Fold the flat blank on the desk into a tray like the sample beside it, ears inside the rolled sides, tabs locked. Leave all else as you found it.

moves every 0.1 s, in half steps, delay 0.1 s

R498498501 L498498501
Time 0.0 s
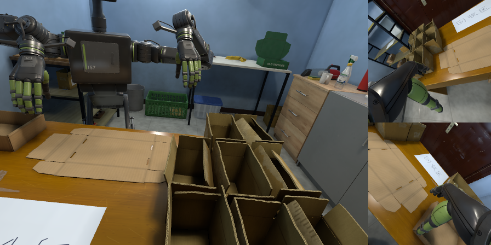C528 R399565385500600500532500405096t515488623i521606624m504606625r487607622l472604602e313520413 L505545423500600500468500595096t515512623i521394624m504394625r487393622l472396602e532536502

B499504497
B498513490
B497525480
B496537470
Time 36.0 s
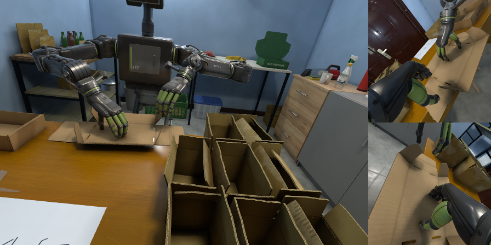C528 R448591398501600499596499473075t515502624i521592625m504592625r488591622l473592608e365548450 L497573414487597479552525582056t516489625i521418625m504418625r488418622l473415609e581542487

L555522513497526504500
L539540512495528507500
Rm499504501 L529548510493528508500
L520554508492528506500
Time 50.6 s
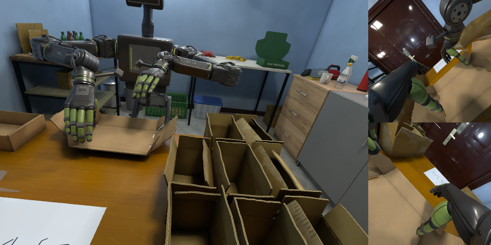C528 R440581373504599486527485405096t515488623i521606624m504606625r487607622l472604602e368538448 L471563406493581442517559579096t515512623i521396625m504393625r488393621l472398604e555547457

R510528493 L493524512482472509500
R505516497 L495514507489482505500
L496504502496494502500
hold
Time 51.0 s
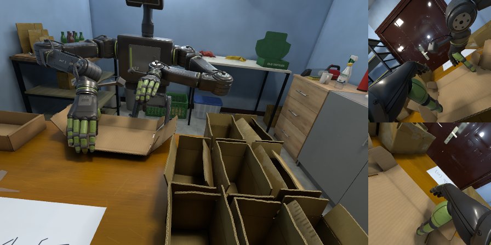C528 R442586372504599486527485405096t515488623i521606624m504606625r487607622l472604602e370541448 L470567408499575433501567575096t515512623i521396625m504393625r488393621l472398604e548553454

R501498502
hold
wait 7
Lt500503499i500495498m500499499
Lt500510495i500486493m500493496r500496498l499496498
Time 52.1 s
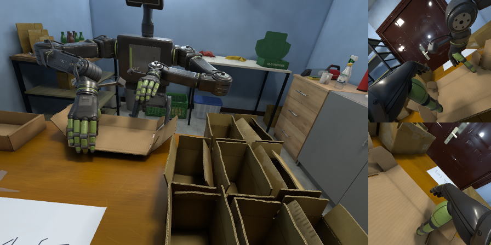C528 R442587372504599486527485405096t515488623i521606624m504606625r487607622l472604602e370541448 L470567407499575433501567575096t515513623i521396625m504393625r488393621l472398604e548553454

Lt500518490i500480488m500485491r500488493l499490493
Lt501519486i500480486m500485489r500485490l499486490
Lt499514488i500486487m500485488r500485489l498482483
Lt497507493m500489491
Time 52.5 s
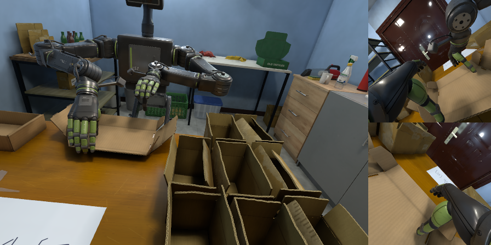C528 R442586372504599486527485405096t515488623i521606624m504606625r487607622l472604602e370541448 L470567407499575433501567575096t515534609i521373610m504376613r488378611l471384593e548553454

Lr500491493
Lt501501499m500498498l498495494
Lr500497497l499497496
Ll499497496
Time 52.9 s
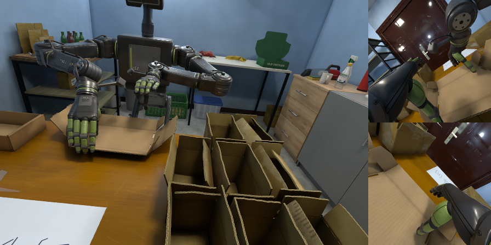C528 R442586372504599485527485405096t515488623i521606624m504606625r487607622l472604602e370541448 L470567407499575433501567575096t515537606i521370607m504370608r488369604l470378587e548553454

hold
R503514501508494503500 L500516504e502506504
R510538502519486507500 L503542505e506516508
R512538503516480506500 L504558498500502500500e508524512
R511518504505478502500 L501562488e510528511
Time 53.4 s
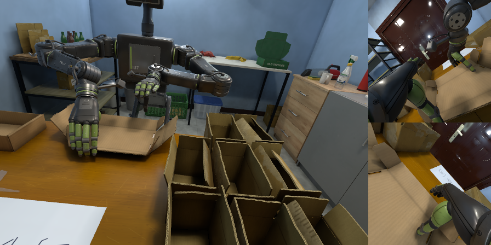C528 R443592372502600494534494406096t515487623i521606624m504606625r487607622l472604602e374541446 L471573408499575433501567575096t515537606i521370607m504370608r488369604l470377586e549556455

R508506507498478501500 L499536480
R506506508496478500500 L499508479
R507504510491474495500t501502501i500499501 L499488479503502501500
R509500514484470490500 L500482476504500500500t500499500
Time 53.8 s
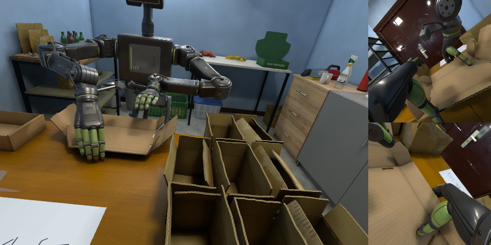C528 R446592373503600494549493413096t515486622i520608623m504606625r487607622l472604602e373543447 L471580404498575434502566575096t515537606i521370607m504370608r488369604l470377586e550557456

R510498517483470488500t500503501i502496502 L500484471511500499500
R509500518486470489500t499503501i503493503 L499490470517500498500t500499501
R510502517489470490500t498503501 L500496467522498500500
R513506518490468494500i504492503 L500502467527498500500
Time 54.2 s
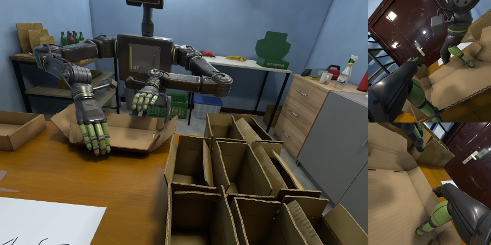C528 R447589374514598485564480426096t518487623i517610622m504606625r487607622l472604602e367546450 L470577399498582443503557582096t514537605i521370607m504370608r488369604l470377586e549553454

R511508519494470496500t497503501i505492503 L501508466530500499500t501499501e490474489
R510510517497472499500t496504501i505491503 L501512466533500500500
R512512516500474500500i506492503 L501516469535500499500t502499501
R512514516501478502500t497502500i508492503 L500518471535500499500
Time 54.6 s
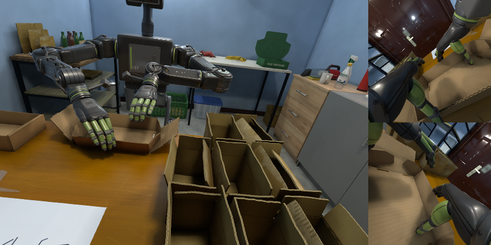C528 R448588376522596484576473441096t515489623i516606623m503606625r487607622l472604602e365549451 L470580393499595469503531595096t515537606i521370607m504370608r488369604l470377586e546549452

R512514516502484504500i509493503 L501520475533498500500
R511516515502488504500i507492503 L501524479533498500500
Rt499501500i508491503 L500524487533500500500
Ri507490503 L500522491529500500500t501498502
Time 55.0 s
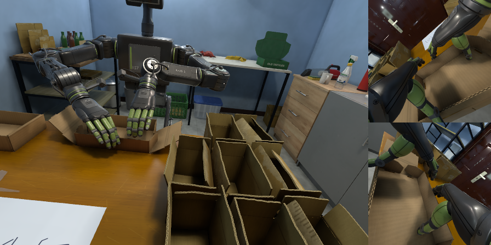C528 R449588377523596485579472445096t513488623i519607624m504606625r487607622l472604602e366550450 L470584390500600493503507600096t515537605i521370607m504370608r488369604l470377586e541547449

Ri507490503 L502518495517500498500
Rt501501500i506490503
Ri504489503 Li500501501
Rt502502500i504489503
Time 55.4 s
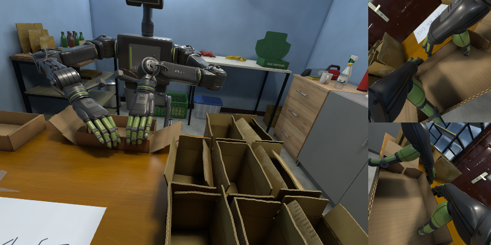C528 R449588377523596485579472446096t513488622i523604625m504606625r487607622l472604602e366550450 L470586390500600505504495600096t516537605i521370607m504370608r488369604l470377586e539547448

Rt502502501i503488503
R504516509t502502500 Lt500497503
Rt503503501
Ri502489502
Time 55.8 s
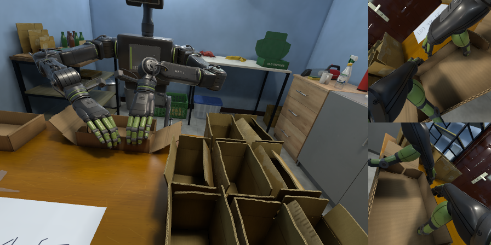C528 R450588377524596485579472446096t515491623i522601625m504606625r487607622l472604602e366550450 L470586390500600505503495600096t516537605i521371607m504370608r488369604l470377586e539547448

Lt499497503
hold
Ri502491502 Lt499496503
hold
Lt499496504
Ri502491502
hold
Ri502491502
hold
Ri502491502 Lt499496504
hold
Ri502491502
Lt499495503
hold
hold
hold
Lt500495504
hold
Lt500494505
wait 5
R502502504 L502508499
R501484502e503484496 L502510504
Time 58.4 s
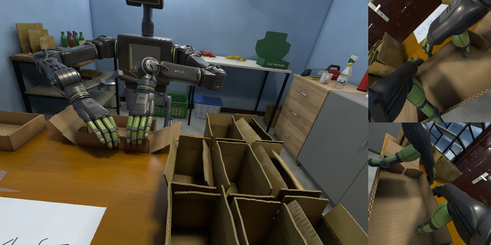C528 R450588377523596485580473446096t516492623i521600625m504606625r487607622l472604602e367550450 L470586390500600505503495600096t515537605i521371607m504370608r488369604l470376585e539547448

R491452509499500503500t500498500i502492502e486466502
R479420521498504501500t499496499
R460414537497506499500 L503508501497498499500
R443424547496506497500t499498500i499507499
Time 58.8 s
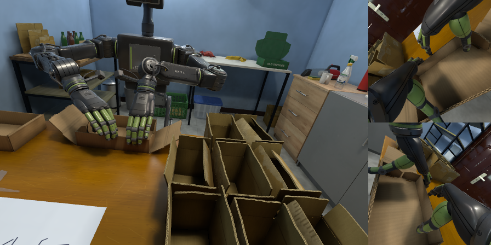C528 R447576380522596485579473445095t516489623i523592627m504606625r487607622l472604602e360542453 L470586391500600505503495600096t515537606i521369606m504370608r488369604l470376585e539547448

R428440554498506496500i498512497
R422450560499508498500i498511497
R418462559499508498500i499507498e424486568 Li499503502
R413472559499506498500e425490576
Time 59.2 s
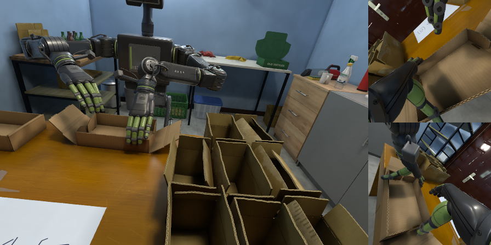C528 R431564391522596481575471441096t515488623i521604625m504606625r487607622l472604602e343538465 L470586391500600505503495600096t515537606i522369606m504370608r488369604l470376585e539547448

R410484558498506496500e432498584
R412494558498506496500e438502588 Li499504502
R411504556501506497500
R417514549501506497500 Li499504503
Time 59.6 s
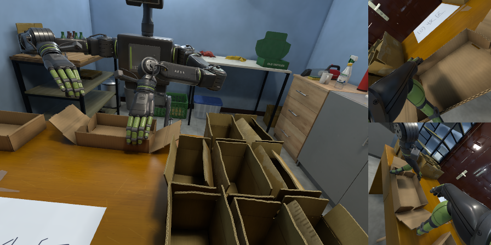C528 R411562404524595478571468438096t515488623i521606624m504606625r487607622l472604602e329538485 L470586391500600505503495600096t515537606i521369606m504370608r488369604l470376585e539547448

R422526542499508498500 Lt501494505
R432540535499508498500
R450552526499506498500
R468562517499506498500 Li499505503
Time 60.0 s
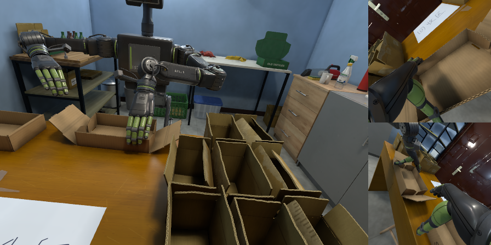C528 R395568412524594476567466434096t515488623i521606624m504606625r487607622l472604602e323540501 L470586391500600505503495600096t515537606i521369606m504370608r488369604l470376585e539547448

R486564509497506499500
R502556504497506499500
R505532502
Li499505504
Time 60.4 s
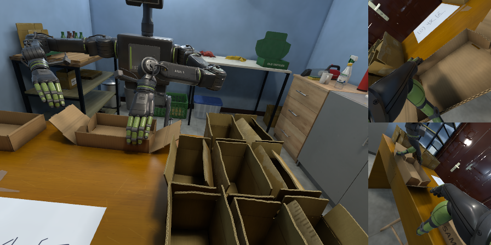C528 R392581414525593474564464432096t515488623i521606624m504606625r487607622l472604602e322542504 L470586391500600505503495600096t515537606i521370606m504370608r488369604l470376585e539547448

R503498501
R503498501
hold
Ri501500500r500498500
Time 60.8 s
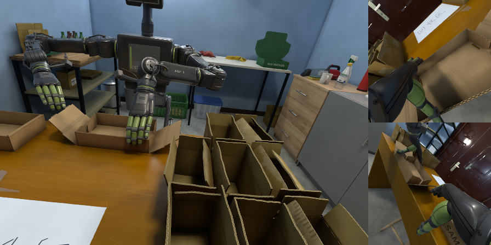C528 R392582414525593474564464432096t515488623i521606624m504606625r487607622l472604602e322542505 L470586391500600505503495600096t515537606i521370607m504370608r488369604l470376585e539547448

Rm501500500r500478500l501492504 Lt501493505
Ri502500500m502500500r501451487l503465506 Li499506504
Ri502500500m502500500r502440458l507440487
Rr502462449l506447458
Rm501500500r502486465l503475454 Lt502493505
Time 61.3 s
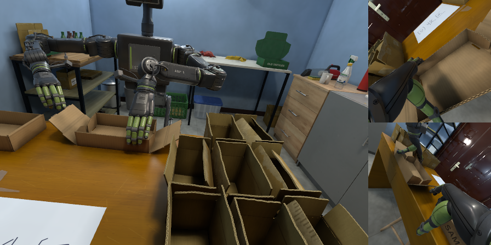C528 R392582414525593474564464432096t515488623i523604625m506606625r489545593l477551599e322542505 L470586391500600505503495600096t515537606i521370607m504370608r488369604l470376585e539547448

Rr501499485
Rl500501494
R504500498t500505501i500495500m500494500r500500496l501501498
R513506494501492493500t500512501i500489500m500488500r500500498
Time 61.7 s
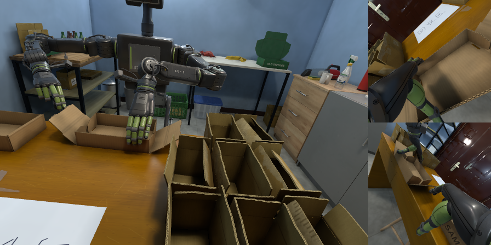C528 R392582414525593474564464432096t515488623i523603625m506606625r490540568l478538562e322542504 L470586391500600505503495600096t515537605i521370607m504370608r488369604l470376585e539547448

R523508489503484488500t500514501m500488500
R536496483499482489500t500513500i501494498m500488500l500500499
R549480481494482492500t500512500i501491499m500488500
R553476481489480487500t500513500i500487500m500488500 Li499506503
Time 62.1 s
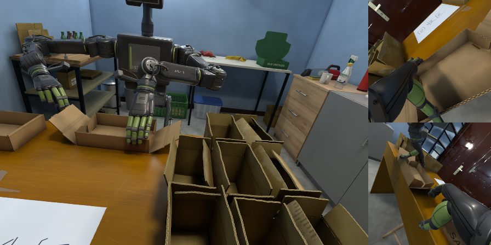C528 R398582411534591477568459439071t515505624i524591625m506590625r490540566l479539560e324544498 L470586391500600505503495600096t515537605i521370607m504370608r488369604l470376585e539547448

R556478482485476483500t500506500i500492500 Lt501493505
R558486483482476480500t500510499i500496500r500500499l500500499e518526463 Li499506503
R564492485479480479500t501523496i499490499m500490498r500500497l500500497e519536466
R563502488477486480500t503536490i499482497m500483495
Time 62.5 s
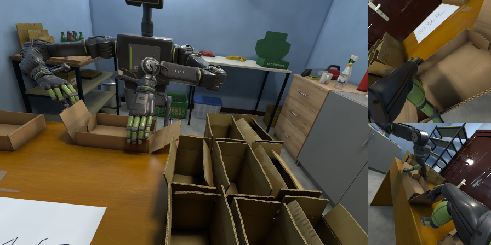C528 R411577407550583474570444457047t515518624i524579625m506580625r490540566l479539559e328551490 L470586391500600505503495600096t515537605i521371607m504370608r488369604l470376585e539547448

R559510489479488479500t503531490i499482497m500482495r500500497l501501497 Lt501492506
R553514490487488491500t499481504i501508502m500506503r500500502l500500502 Li499504503
R547516491494488505500i502517503m500512504r500500502l500500502
R537512493499488516500i502520503 Li499504503
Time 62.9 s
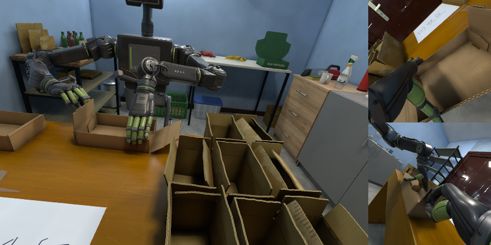C528 R423579404561573469567432471018t516534622i522563623m506570624r490540564l479539558e333560484 L470586390500600505503495600096t514537605i520371607m504370608r488369604l470376585e540547448

R531514496503486525500t499491501i502521503r500500501l500500501 Li501504504
R529514495505488533500i502522502 Li503505504
R522514494505490538500i502515501 Lt504493505
R513512494504490536500i500502500e519450460 Lt505493505i503506504
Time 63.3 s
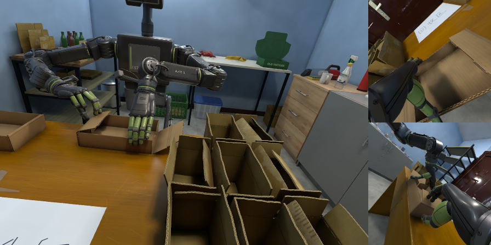C528 R428581403549584475581446477048t515517624i524586626m506575624r490540566l478539559e337553475 L471586390500600505502495600096t513537606i519370606m504370608r488369604l470376585e540547448

R511516495502490532500t500501500i499497500m500501502e520460464 Li503505504
R511520495500488533500i499491499m500503502 Lt505493505i504505504
R507520497499486534500t500504500i499490500
R505516496499488529500t500500499i500493500m500501501
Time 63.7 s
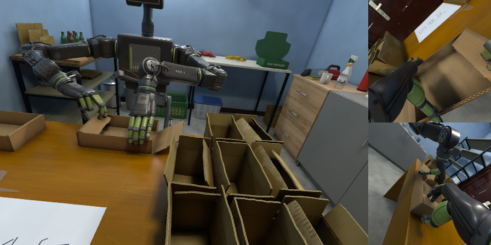C528 R431584402531593479593466485047t515518624i524581625m506578625r490540566l478539559e342546467 L471586390500600505502495600096t514536606i520370607m504370608r488369604l470376585e540547448

R500512496498492523500t500507499i500501500m500496500r500500499 Lt505493505i503505504
R501510497499492521500l501500499
R502510499497492521500t500506499i500499499m500495499r500500498l501500498 Lt504494505
R499512498495492527500t500503500i500498500 Lt503494505
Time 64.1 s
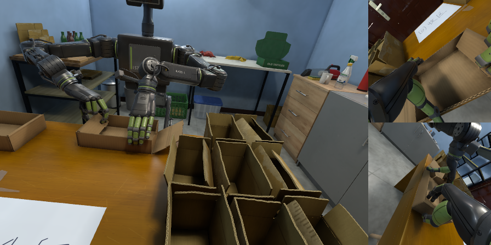C528 R431586402517596479598481493039t515524624i524580625m506577625r490540565l479539559e346543463 L471586390500600504502496600096t516537606i521370607m504370608r488369604l470376585e540547448

R496516500495494531500r500501498 Li502505503
R496514502494496529500l500500499 Lt501494504
R499510503496498524500t500503500i500497500m500496500
R496508502499500516500m500496500e511482490 Lt500493505
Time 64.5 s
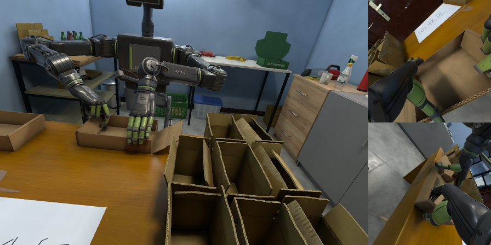C528 R430589401498597475600501497035t515526624i524578625m506574624r490541563l479540557e350538460 L471586390500600504502496600096t517537606i522371607m504370608r488369604l470376585e540547448

R491508500t500503500i500497500m500496500e503490496 Li501504503
R491504500499500503500t500503500i500497500m500496500 Lt500493505
Rm500496500 Lt499493505
R494500501499502498500t500503500i500497500m500496500 Li500504503
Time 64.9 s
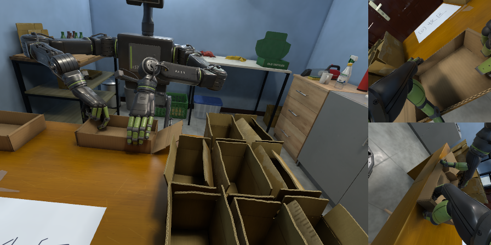C528 R429590401493596474600507497028t515530624i524575625m506571625r490541563l479539557e350537459 L471586390500600504502496600096t516537606i522370607m504370608r488369604l470376585e539547448

R494500501501502493500t500503499i500497499m500495499
R492500502500500487500i500497499m500495499
R492500502498500483500m500495499 Li500505503
R491498500499500480500t500502500i500498500m500495499 Lt499493505
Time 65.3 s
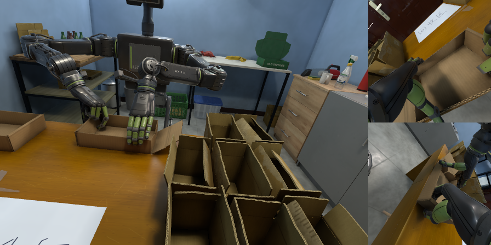C528 R429590402499597474600500497023t516533623i524572625m506570625r490541562l479539557e347539462 L470586390500600504502496600096t516537606i522370607m504370608r488369604l470376585e539547448

R491498500499500480500t500503500i500497500m500494499
R491498500499500480500t500504499
R489496501498502483500t500505499i499496500m500492498r500500499l500500499
R494496501499502489500t500505498i499496499m500492497
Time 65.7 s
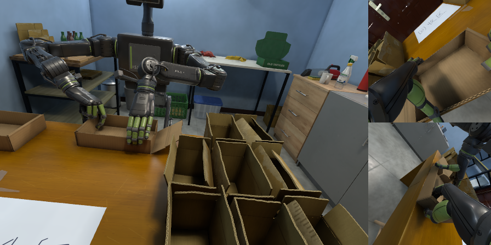C528 R428590402513596474599486498018t516537622i524570625m506569626r490541563l479539557e344544465 L470586390500600505502495600096t515537606i521370607m504370608r488369604l470376585e539547448

Rt501505498i499495499m499491497
Rt501505498i500496499m499491497
Rt500504499i500496499r500500499l500501499
Rt500505499i500496499m500491497
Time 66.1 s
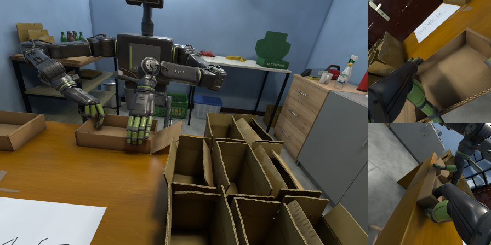C528 R428590402516595474599483497009t516542621i523566624m506565625r490541561l479540555e343545466 L470586390500600504502496600096t515537606i522370607m504370608r488369604l470376585e539547448

R497496499499500494500t500506498i500496499m500491497
R496496500499500489500t501508497i499495499m500490496
R496494500500500487500t501509497i499495499r499500499 Li499504503
R496494500499502485500t501509496i499495499m499490496l500500499
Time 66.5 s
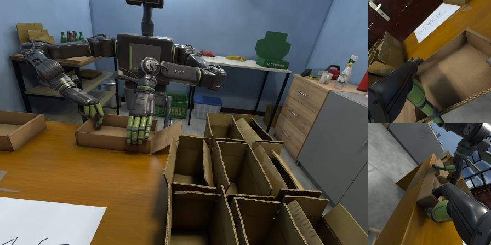C528 R427590402521594474597477498005t516544620i523564624m507564625r490541561l478540555e342547467 L470586390500600505502495600096t515537606i521370607m504370608r488369604l470376585e539547448

R497494499498502487500t501511496i500494499m499489496
Rt501512495m499488495r500500499
Rt502513495i499493498m499487495
Rt502514494i499492497m499486494r500501499l501500499
